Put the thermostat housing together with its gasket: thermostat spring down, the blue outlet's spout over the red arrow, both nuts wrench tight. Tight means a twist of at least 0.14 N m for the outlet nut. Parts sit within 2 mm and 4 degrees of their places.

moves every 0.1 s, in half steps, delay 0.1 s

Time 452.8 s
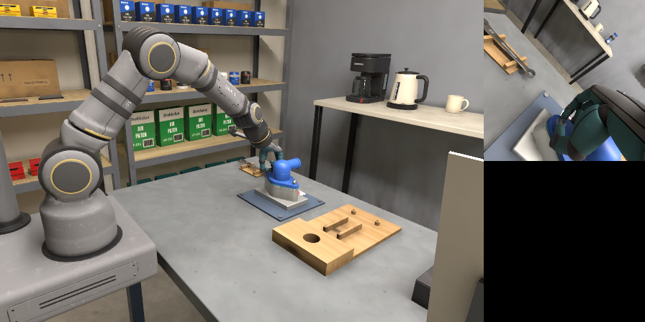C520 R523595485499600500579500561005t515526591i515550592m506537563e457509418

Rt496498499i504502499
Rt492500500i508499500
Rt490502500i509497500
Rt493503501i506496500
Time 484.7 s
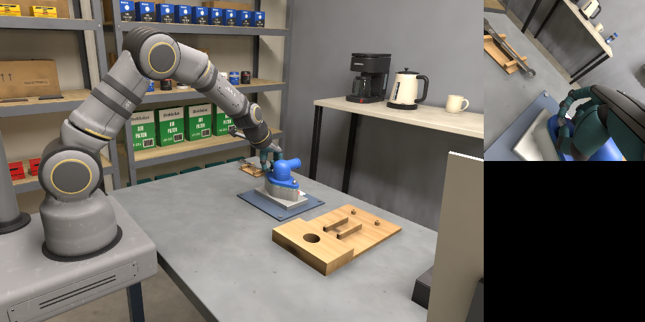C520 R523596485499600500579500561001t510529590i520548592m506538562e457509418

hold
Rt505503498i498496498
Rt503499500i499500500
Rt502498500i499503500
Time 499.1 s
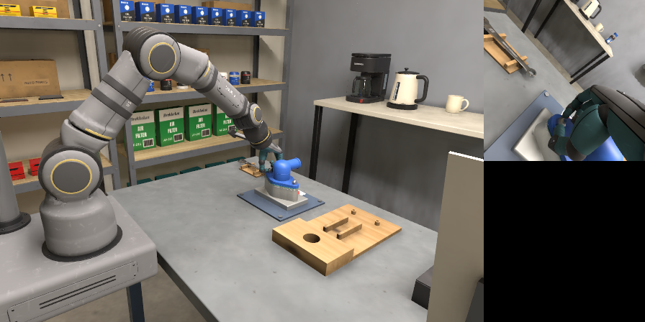C520 R523596485499600500579501561008t515525590i515554592m506538563e457509418

Rt490502500i508497500
Rt494503500i505496499
Rt499505500i500495499
Rt503506500i497493499
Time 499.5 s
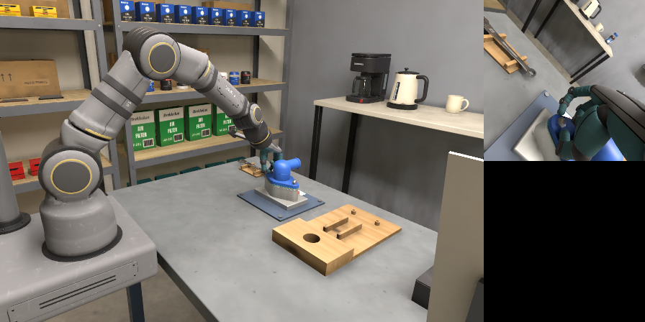C520 R523596485499600500579500561006t505526590i524551592m506538563e457509418

Rt504506499i496493499
Rt504504499i497496499
R500502498t504502499
Rt505502499i497497498
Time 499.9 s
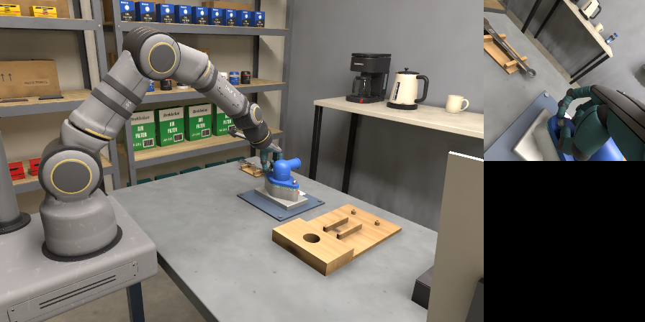C520 R523596485499600500579500561000t507530590i522547592m506538563e457509418

Rt505502499i496497498
Rt506502499i496497498
Rt506502498
Rt505503498i497497498
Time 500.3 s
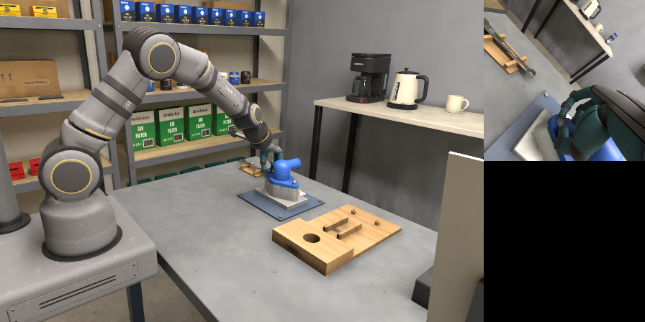C520 R523596485499600500579500561002t510528590i519548593m506538563e457509418

Rt505503498
hold
Rt502498500i499502499
Rt501497500i499505499
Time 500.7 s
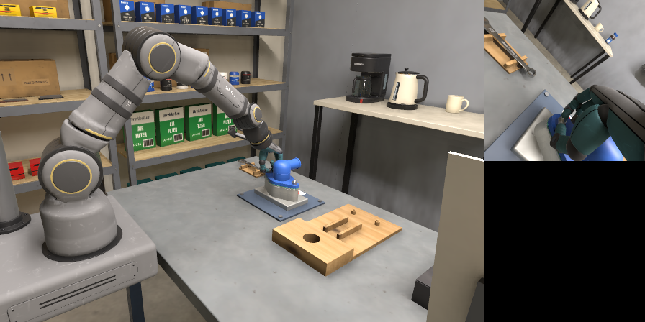C520 R523596484499600500579500561003t515528590i516549592m506538563e457509418

Rt500496500
Rt496498500i503503500
Rt492500500i507499500
Rt490502500i510497500
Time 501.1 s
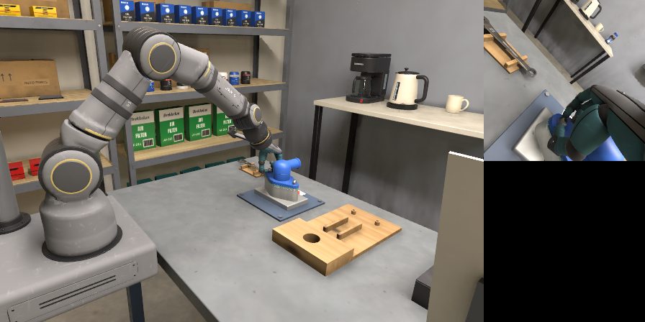C520 R523596485499600500579501561008t514525590i517554591m506538563e457509418

Rt492503500i506496500
Rt497504500i502495500
Rt502505500i498494499
Rt504506499i496493498
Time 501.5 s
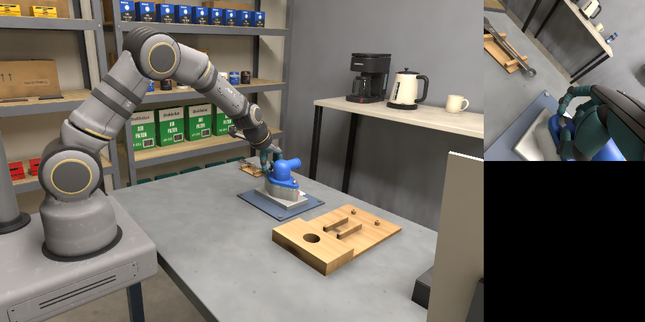C520 R523596485499600500579500561003t505528590i524549592m506538563e457509418

Rt505504500i497495499
Ri497496499
Ri497497498
Rt505502499i496497498
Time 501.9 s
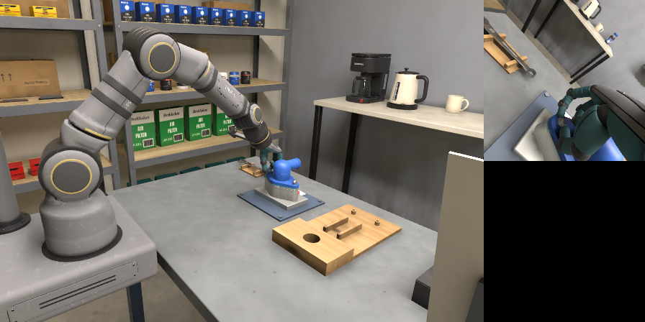C520 R523596485499600500579500561000t508530591i522547592m506538563e457509418

Rt505502498
Rt506502498i496497498
Rt505503498i496496498
Rt505503498
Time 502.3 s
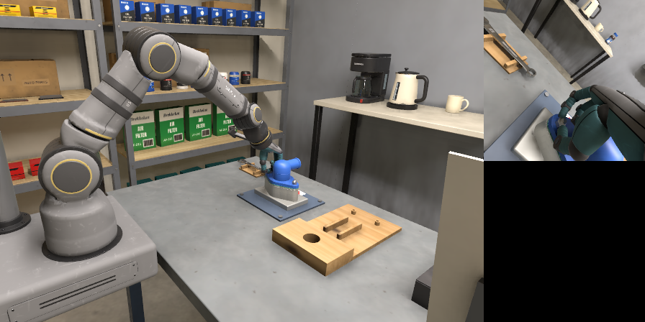C520 R523596485499600500579500561002t512528590i518549593m506538563e457509418

hold
Rt502499500i499501499
Rt501497499i499504499
Rt501496500i499505500
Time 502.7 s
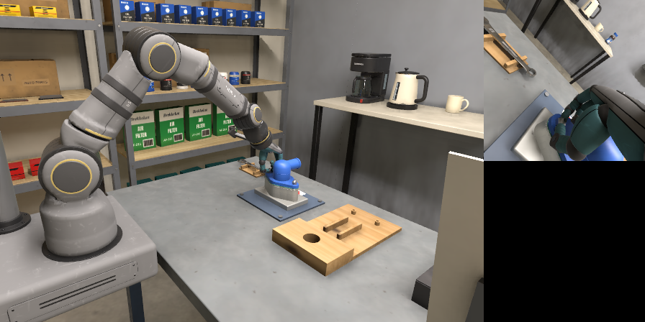C520 R523596485499600500579500561003t515528590i515549592m506538563e457509418

Rt498497500i502503500
Rt494499500i506501500
Rt490501500i509498500
Rt491502500i508497500
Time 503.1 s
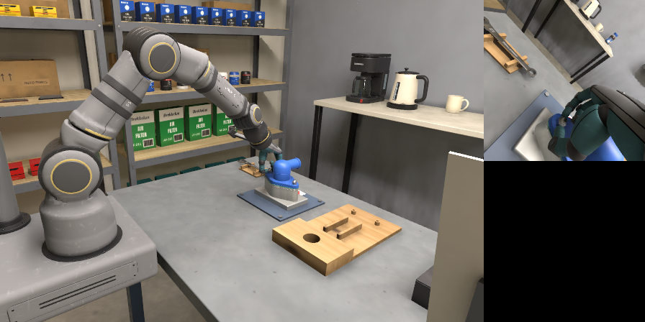C520 R523596485499600500579500561008t512524590i519553592m506538563e457509418

Rt495503500i504496500
Rt500505500i499494499
Rt504507499i497493498
Rt505506499i496494498
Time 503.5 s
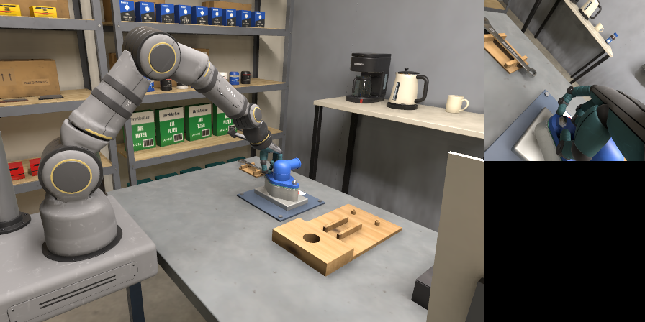C520 R523596485499600500579500561002t506528590i524548592m506538563e457509418

Ri497496499
Rt504503499
Rt505502499i497497498
Ri496497498
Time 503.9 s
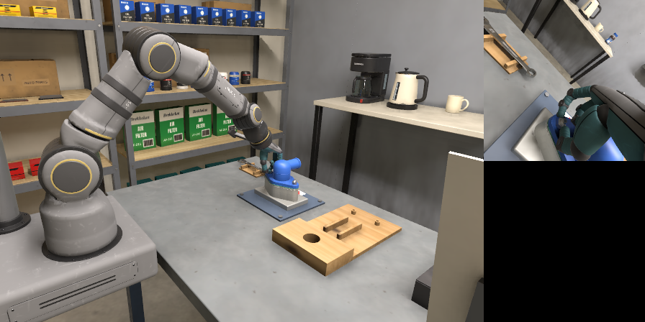C520 R523596485499600500579500561001t507530590i522548592m506538563e457509418

Rt506502498i496497498
Rt506503498i496496498
Ri496496498
Rt504503498
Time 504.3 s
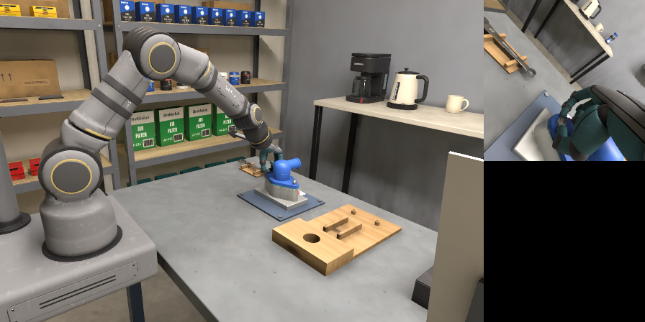C520 R523596485499600500579500561003t512528590i518549593m506538563e457509418

Rt502499500i498500499
Rt502498500i500502500
Rt501497500i499505500
Rt500497500i501504500
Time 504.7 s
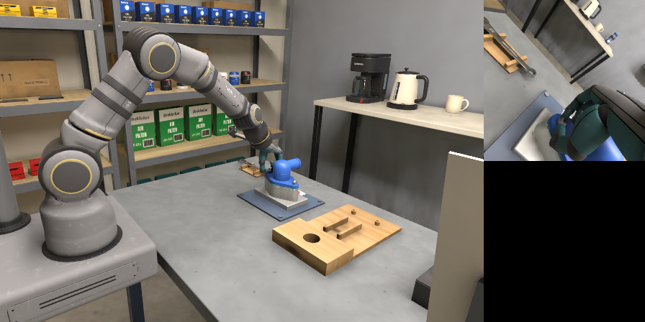C520 R523596485499600500579500561005t515526590i515551592m506538563e457509418

Rt495498500i504502500
Rt491500500i508499500
Rt490502500i509497500
Rt493503500i505496500
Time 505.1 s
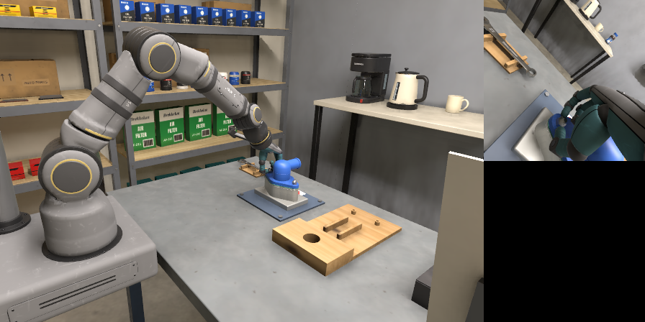C520 R523596485499600500579500561008t509525590i521553592m506538563e457509418

Rt498504499i501495499
Rt503506499i498494498
Rt504507499i496494498
Rt505504500
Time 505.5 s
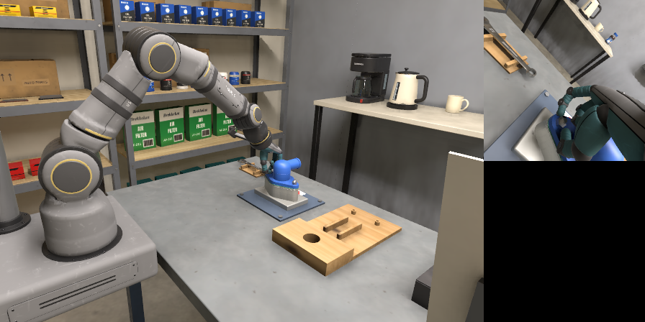C520 R523596485499600500579500561000t507530589i523547591m506538563e457509418

hold
Rt505502499i497496498
Rt505502499i496497498
Rt506502499
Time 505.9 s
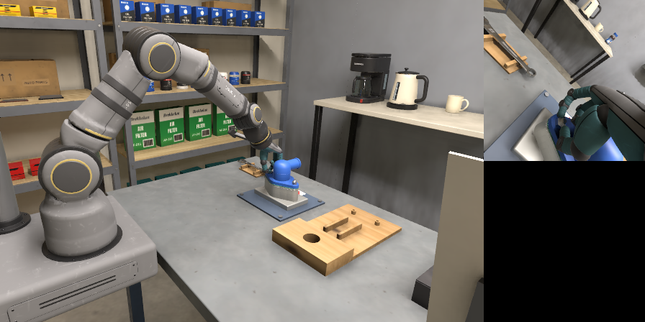C520 R523596485499600500579500561001t508529590i521548592m506538563e457509418

Rt506502498i496497498
Rt507503498i497496498
hold
Ri499496498
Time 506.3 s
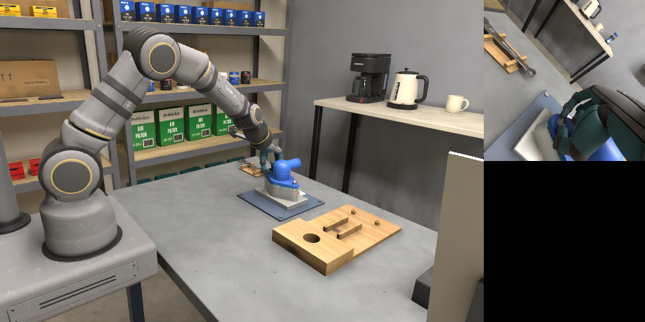C520 R523596484499600500579500561003t512528590i517550592m506538563e457509418

Rt503503498i499497498
Rt502500499i499501499
Rt502497500i499504500
hold
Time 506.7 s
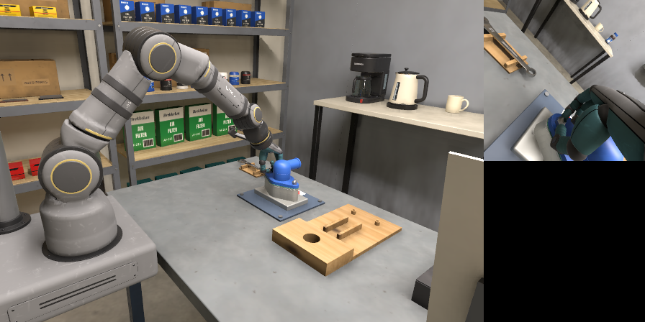C520 R523596484499600500579501561004t514527590i515551592m506538563e457509418

hold
Ri501501500
hold
Ri499500500
Ri499501500
Rt499499500i499502499m499499500
hold
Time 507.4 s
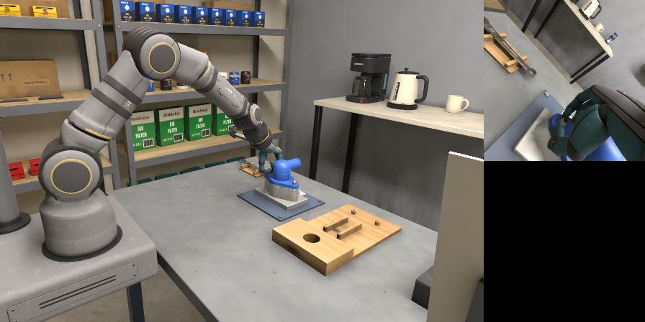C520 R523596485499600500579500561009t515524590i515555592m505537563e457509418

R502496500t499498501i500502500
R500484500
R500470504t500498500i500502500
R496464520500500498500
R491470545502500496500t500498500i500502500
